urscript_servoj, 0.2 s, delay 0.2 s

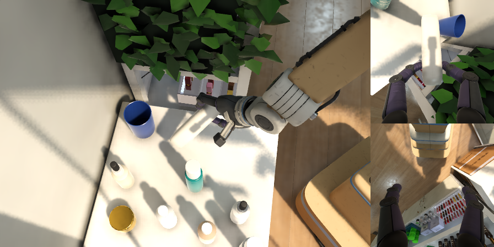R joints 125 -13 -93 93 -77 32 108, 283 24 247, 0 0 -100, 0 100 0, 126, tips 0 -74 146, 0 74 147. L joints 118 1 127 107 44 -23 9, 475 527 149, 58 21 -79, 72 33 62, 36, tips 0 26 145, 0 -27 146. Torso joints 470. Camera 175 745 962, 35 -18 -92, -57 -82 -6
servoj([2.1894, -0.2225, -1.6251, 1.6160, -1.3424, 0.5627, 1.8897]) # right
rq_move(0) # right
set_thumb([0.000, -0.074, 0.146]) # right
set_index([0.000, 0.074, 0.147]) # right
servoj([2.0567, 0.0139, 2.2151, 1.8616, 0.7659, -0.3952, 0.1612]) # left
rq_move(183) # left
set_thumb([0.000, 0.026, 0.145]) # left
set_index([0.000, -0.027, 0.146]) # left
set_torso([0.470])

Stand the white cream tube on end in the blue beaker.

servoj([2.1105, 0.0973, 2.2388, 1.8143, 0.7481, -0.4085, 0.3891]) # left
rq_move(213) # left
set_thumb([0.000, 0.011, 0.141]) # left
set_index([0.000, -0.004, 0.138]) # left
